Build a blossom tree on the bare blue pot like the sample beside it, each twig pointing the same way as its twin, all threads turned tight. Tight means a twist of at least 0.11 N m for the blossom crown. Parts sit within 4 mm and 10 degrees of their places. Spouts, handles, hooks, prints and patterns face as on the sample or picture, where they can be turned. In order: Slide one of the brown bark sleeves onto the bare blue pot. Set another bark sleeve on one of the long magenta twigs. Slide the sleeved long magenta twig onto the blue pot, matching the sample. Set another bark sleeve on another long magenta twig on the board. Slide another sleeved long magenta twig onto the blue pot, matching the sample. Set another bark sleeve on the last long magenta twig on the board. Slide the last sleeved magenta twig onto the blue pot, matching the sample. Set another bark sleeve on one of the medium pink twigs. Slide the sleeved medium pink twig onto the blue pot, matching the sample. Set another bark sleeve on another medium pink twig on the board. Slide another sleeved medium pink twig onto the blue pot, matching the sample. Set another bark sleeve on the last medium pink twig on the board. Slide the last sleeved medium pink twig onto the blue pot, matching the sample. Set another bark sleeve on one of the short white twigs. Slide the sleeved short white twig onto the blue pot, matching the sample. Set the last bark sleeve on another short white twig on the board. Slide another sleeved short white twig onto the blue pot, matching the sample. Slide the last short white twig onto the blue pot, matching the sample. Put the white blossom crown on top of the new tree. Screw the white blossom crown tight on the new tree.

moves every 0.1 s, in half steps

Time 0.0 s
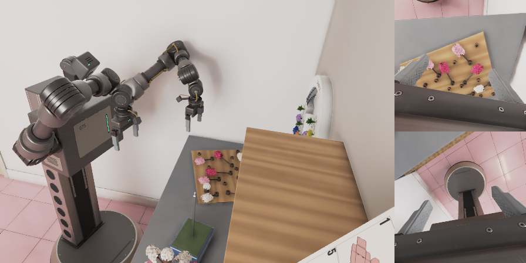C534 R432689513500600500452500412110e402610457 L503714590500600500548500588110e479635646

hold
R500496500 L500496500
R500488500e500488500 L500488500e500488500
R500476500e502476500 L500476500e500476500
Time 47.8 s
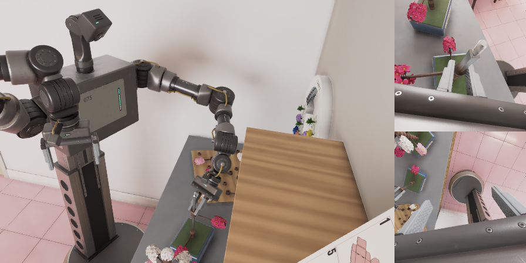C534 R418642418500600500404500472110e357568398 L503728453454574452428500569021e531655546

L500606502
L500586500
L500560502
L500530500
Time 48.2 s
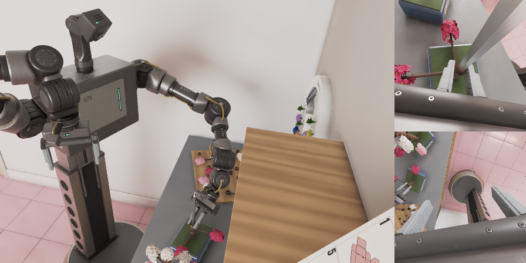C534 R418642417500600500404500472110e357568398 L504746453453574452428500569021e527665543

L500512500500500500509
hold
hold
L500500500
hold
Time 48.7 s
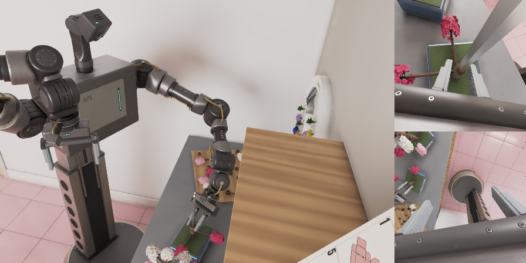C534 R418642417500600500404500472110e357568398 L504748453453574452428500569030e526666542

hold
hold
L509490510
L520482522500498500500
L538474546500490500500
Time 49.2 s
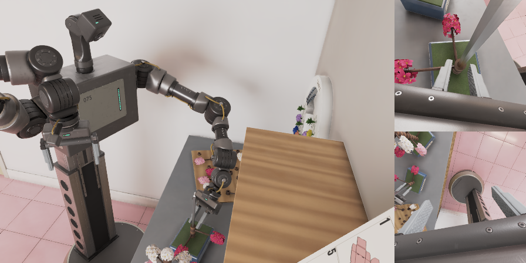C534 R418642417500600500404500472110e357568398 L506746456454574451427500569030e527665545

L551474572500480500500
L561486594500462500500
L560504607500448500500e511504652
L559516611500442500500e497512651
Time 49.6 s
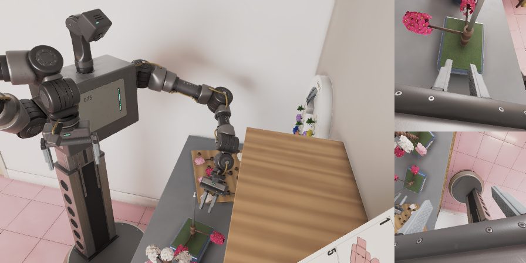C534 R418642418500600500404500472110e357568398 L518744476470575441411500545030e531663569

L557520614500440500500e484512644
L559520613500440500500e476508636
L559518611498440500500e471500623
L560520615498440500500
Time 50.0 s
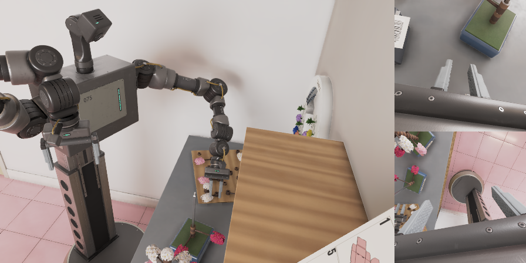C534 R418642417500600500404500472110e357569399 L530748499497574433400500504030e527665596

L560520617500440500500
L560518617500440500500
L559518619500438500500
L558520617500440500500
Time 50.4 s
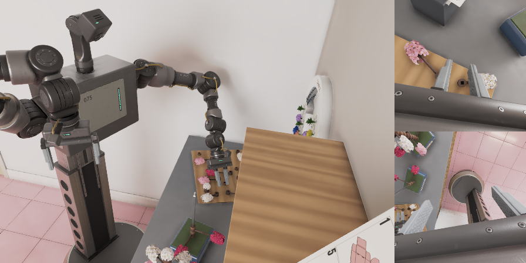C534 R418642418500600500404500472110e357568398 L542752523525574438408500462030e519663616

L559520619500440500500
L559518619500440498500
L557518620500440498500
L555520622500440500500
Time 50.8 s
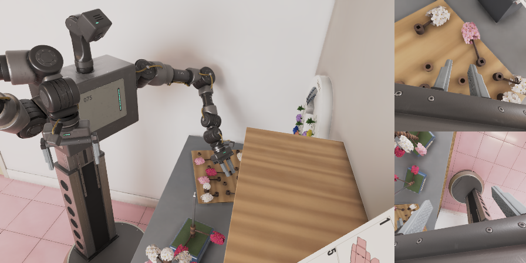C534 R418642418500600500404500472110e357568398 L554755548549574454432500427030e513661626

L555520622500440500500e487486522
L551516615502444500500
L546514600502450500500
L532512577502462500500
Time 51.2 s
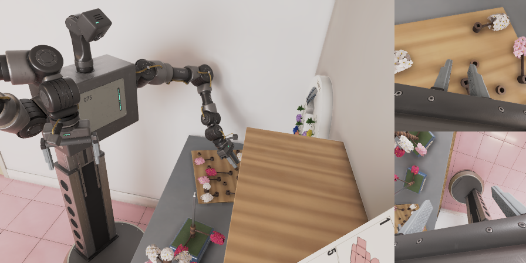C534 R418642418500600500404500472110e358568398 L564759570562574476464500407030e510659630

L520508549500476500500
L508504523
hold
hold
hold
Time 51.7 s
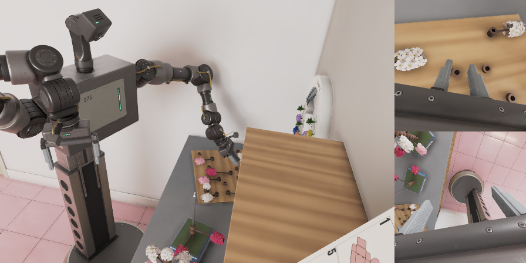C534 R418642418500600500404500472110e358568398 L565760575564574480470500404030e510659631

hold
L500508500
L500520500
L500536500
L502544500
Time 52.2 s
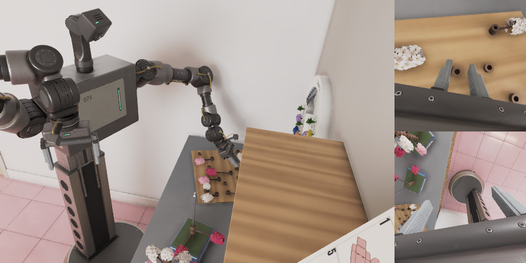C534 R418642418500600500404500472110e358568398 L566764575564574480470500405030e510662629

L500538500
L500524500
L498512500
L498506500
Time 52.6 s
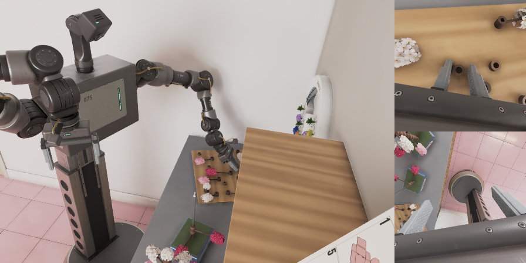C534 R418642418500600500404500472110e358568398 L566769575564574480470500405030e510666627

hold
hold
L500498500500500500488
hold
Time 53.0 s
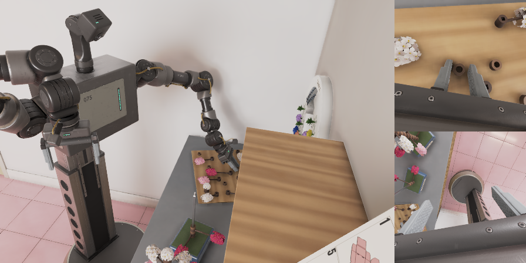C534 R418642418500600500404500472110e358568398 L565770575564575480470500405027e510666627

hold
L500500500
hold
L500500500500500500496
hold
L500500500
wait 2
L500490500
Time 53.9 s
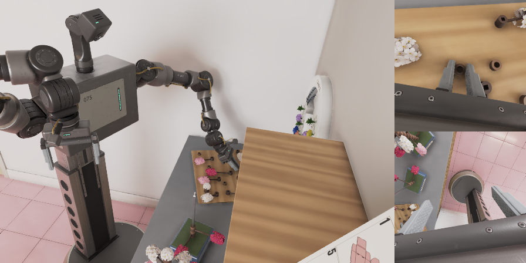C534 R418642418500600500404500472110e358568398 L566770575564574480470500405020e510666627

L500478500
L498462499500498500500
L488454495500494500500
L471458483500486498500
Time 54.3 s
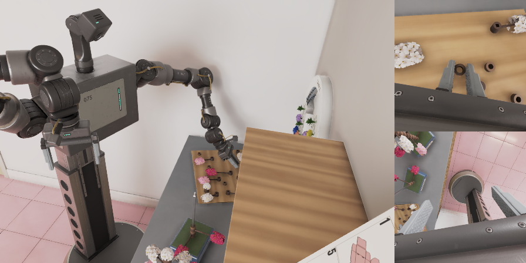C534 R418642418500600500404500472110e358568398 L565763574564574481472500404020e510662629

L451472469500476500500
L441488463500470500500
L442498465500472500500
L454502472500478500500
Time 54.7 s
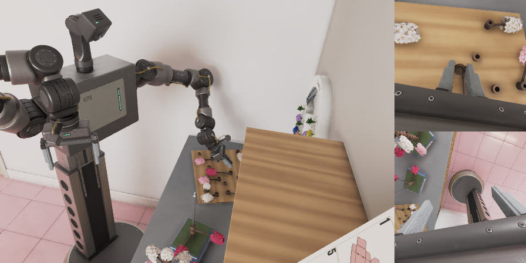C534 R418642418500600500404500472110e358568398 L554759568567574493490500401020e511665627

L470502481500486500500
L488500493
L495500497500498500500
hold
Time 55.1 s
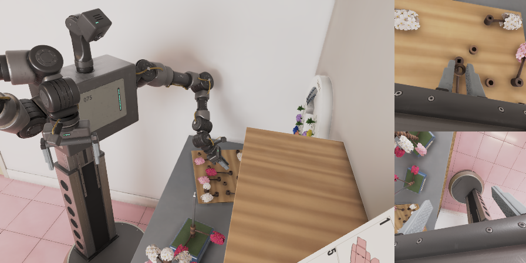C534 R418642418500600500404500472110e358568398 L550759565567574497496500400020e511667625

hold
hold
L508504500e507496494
L516508500
L529518499
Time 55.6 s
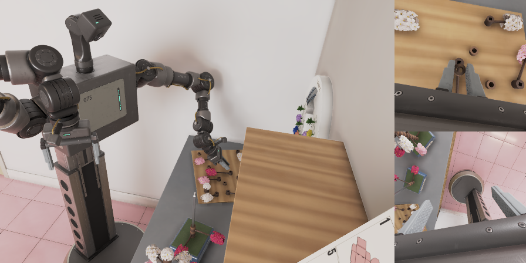C534 R418642418500600500404500472110e357568398 L552760565567574497496500400020e512667624

L531526499
L525524500
L510518500
L500510500
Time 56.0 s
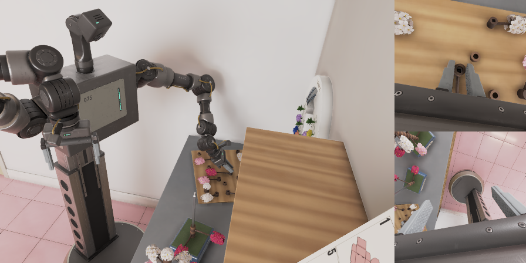C534 R419642418500600500404500472110e357568398 L556765565567574497496500400020e513670622

L498504500500500500510
L500502500500500500506
hold
hold
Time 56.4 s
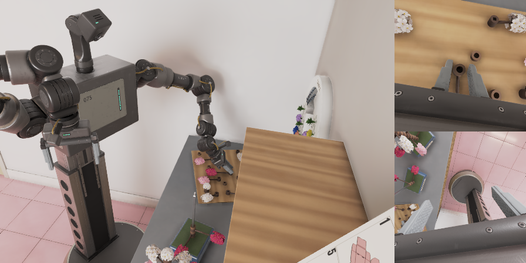C534 R418642418500600500404500472110e357568398 L556766565567574497496500400026e513670621

hold
L500506500
L500514500
L500518500
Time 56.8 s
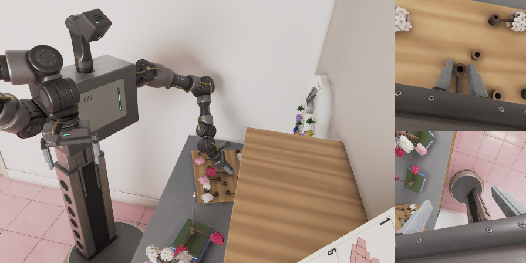C534 R418642418500600500404500472110e358568398 L556768565567574497496500400026e513671621

L500516500
L500510500
hold
hold
L500500500500500500492
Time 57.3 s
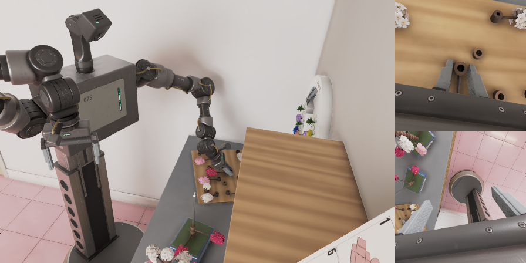C534 R418642418500600500404500472110e357568398 L556769565567574497496500400026e513672620

hold
hold
hold
hold
hold
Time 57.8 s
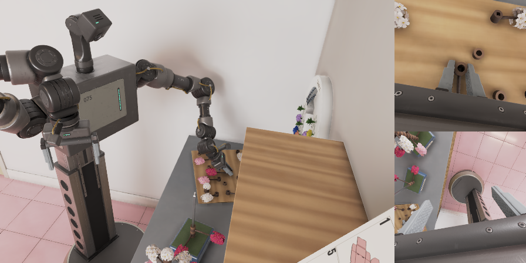C534 R418642418500600500404500472110e357568398 L557769565567574497496500400021e513672620

L500486500500500500497
L500470498500500500497
L495446489500506500500
L489428474502514500500
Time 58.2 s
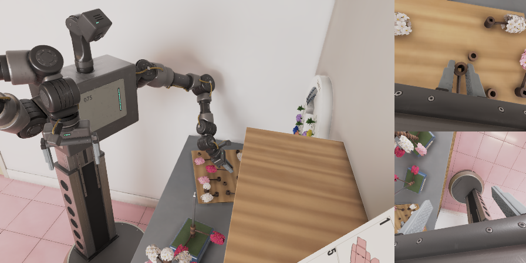C534 R418642418500600500404500472110e357568398 L556762563567574495493500400021e513669622

L477424442500530500500
L466430414500546500500
L460434399500556500500
L459438395500556500500
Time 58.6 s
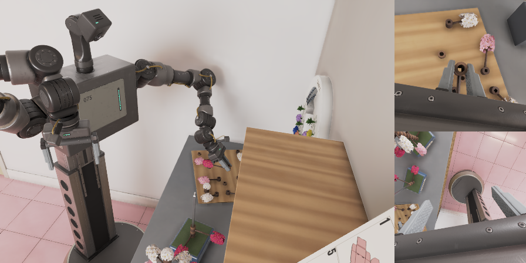C534 R418642418500600500404500472110e358568398 L549747546562574475462500408021e514663624

L457438393500558500500
L455440396500558500500
L453440394498558500500e526480471
L453440396498556500500e530480462
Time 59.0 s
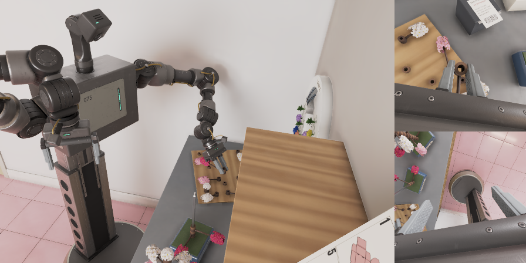C534 R418642418500600500404500472110e358568399 L540735524547574452428500430021e517660620

L452440397500556500500
L452440401500556502500
L452440401500556502500
L452440401500556500500
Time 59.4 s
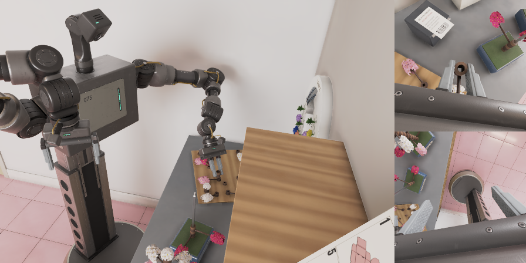C534 R418642418500600500404500472110e358568398 L530723504525574438407500463021e524656610

L450440399500558500500
L451438401500558500500
L451438403500556502500
L449438403500556502500e530468404
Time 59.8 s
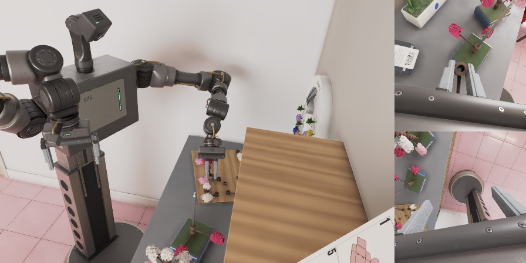C534 R418642418500600500404500472110e358568398 L520710484498574433400500503021e531653593

L449438403500556500500e525462395
L450440407500556500500e518460392
L454444415500552500500
L461450427500546500500
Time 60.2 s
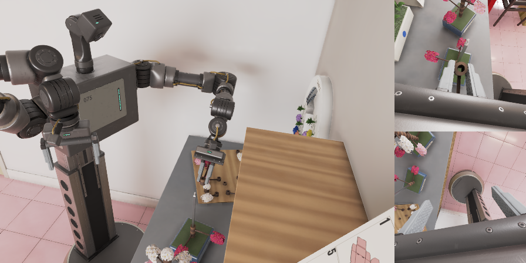C534 R418642417500600500404500472110e357568399 L510698465473575439409500540021e535645572

L472464447500534500500
L484478467500520500500
L492490485498510500500
hold
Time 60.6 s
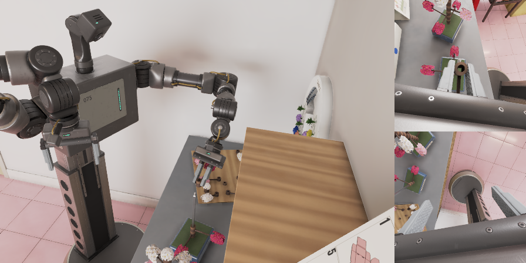C534 R418642417500600500404500472110e357568399 L507694459465574443415500553021e535641561

hold
hold
hold
L490502484
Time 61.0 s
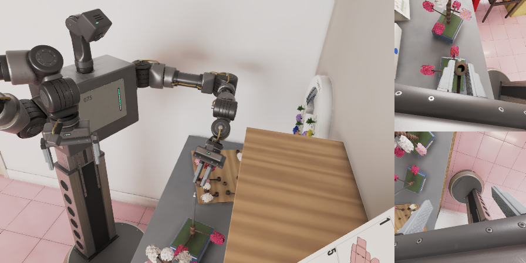C534 R418642418500600500404500472110e357568399 L507694459465574443415500553021e535641561

L480504470
L480512468
L486518479
L493524489
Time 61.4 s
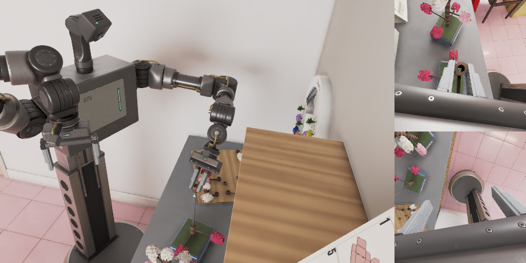C534 R418642417500600500404500472110e357568399 L504697453465574443415500553021e534643555

L499526496
L500528502
L500530502
L500530500
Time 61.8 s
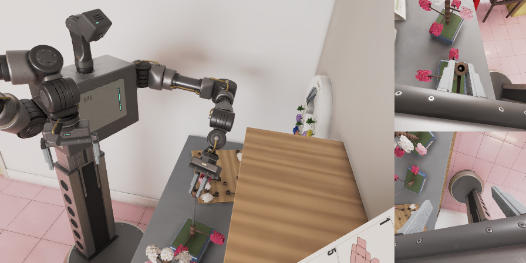C534 R418642418500600500404500472110e357568399 L504703453465574443415500553021e534646555

L500532500
L500534500
L500540500
L500558500
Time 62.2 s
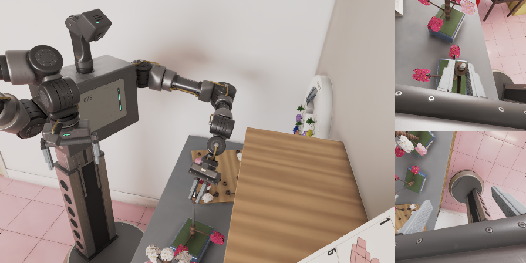C534 R418642418500600500404500472110e357568399 L504711453465574443415500553021e533651554

L500582502
L500594502
L500596500
L500594500
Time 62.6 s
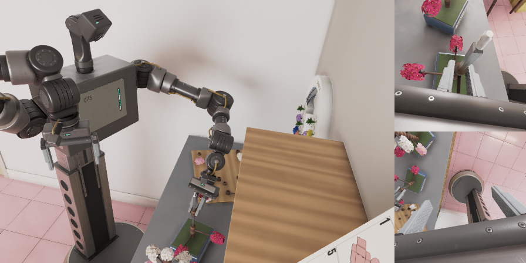C534 R418642417500600500404500472110e357568399 L504730453465574443415500553021e531661553

L500590500
L500570500
L500546500
L500524500
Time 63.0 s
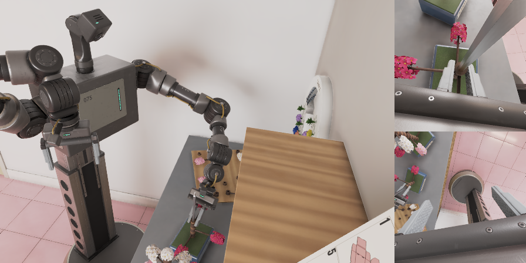C534 R418642418500600500404500472110e357568399 L504743453465574443415500553021e527669552

L500510500502498500509
hold
L500500500500500500500
hold
hold
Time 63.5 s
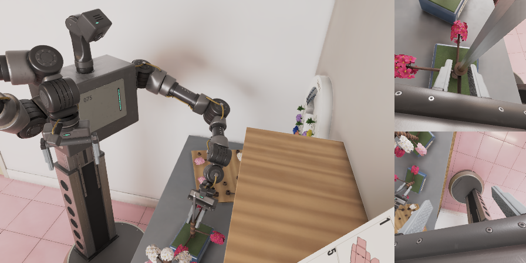C534 R418642417500600500404500472110e357568399 L504744453465574443415500552030e527670552

hold
L504486507
L510470516
L521444534500498500500
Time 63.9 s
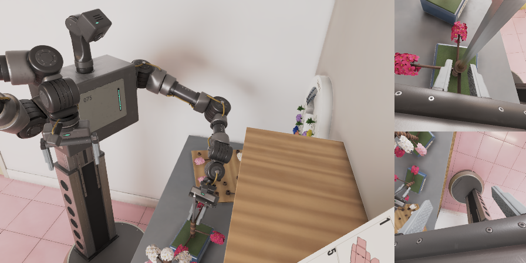C534 R418642417500600500404500472110e357568399 L505740455465574443415500552030e528668553

L526426553500494500500
L532432581500480500500e523456601
L532456601500466500500
L529490616500452500500
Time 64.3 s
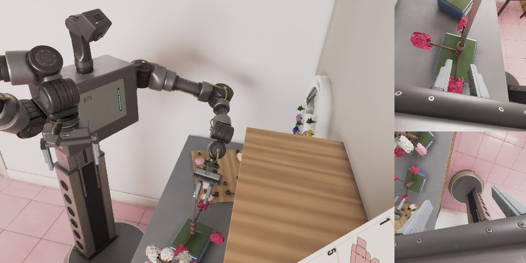C534 R418642417500600500404500472110e357568398 L512728473476575438407501536030e532661573

L525520617500444502500
L524536620500440502500
L521540618500440500500
L521540618500442500500
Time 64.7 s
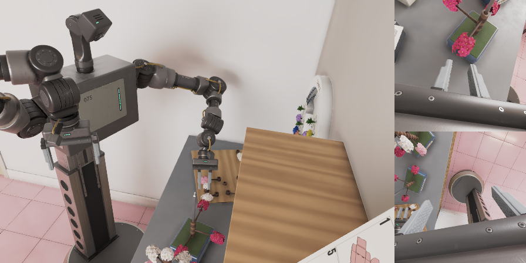C534 R418642418500600500404500472110e357568398 L516735497503575433400500495030e526664600

L520542621500440500500
L521540625500440500500
L520540623500440498500e451498584
L523540624500440498500
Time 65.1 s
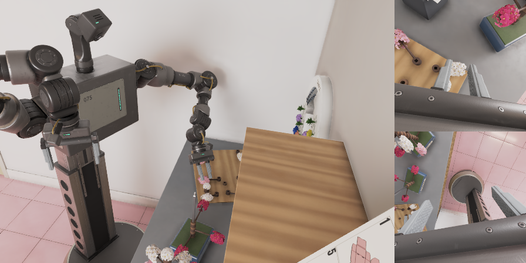C534 R418642418500600500404500472110e357568398 L520743522531574441411500454030e516665620

L521540625500440500500
L521540625500440500500
L519540625500440498500
L519540627500438498500
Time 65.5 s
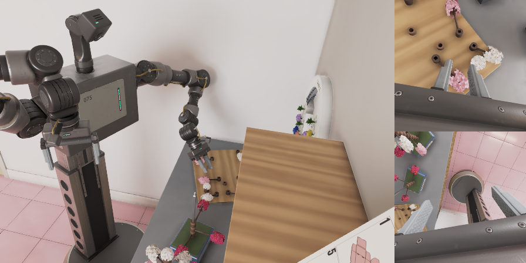C534 R418642418500600500404500472110e357568398 L524751548552575459438500422030e507666631

L519538627500440498500
L517536619500444498500
L514534604500450498500
L511526576500462498500
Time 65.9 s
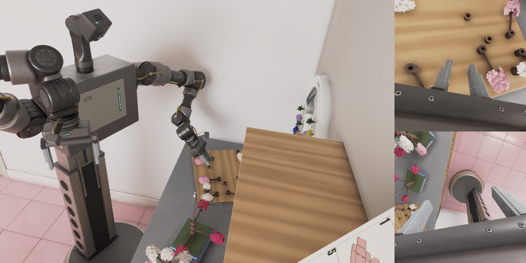C534 R418642418500600500404500472110e357568398 L527758572564574481471500404030e501668636

L507516546500476500500
L505506519500488500500
L503502505
hold
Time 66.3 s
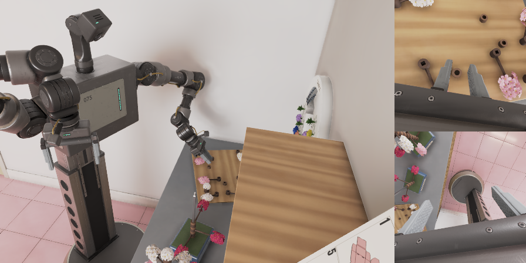C534 R418642418500600500404500472110e357568398 L528760576565574486479500402030e500669636

hold
hold
L500508498
L500520500e503512489
L500536500
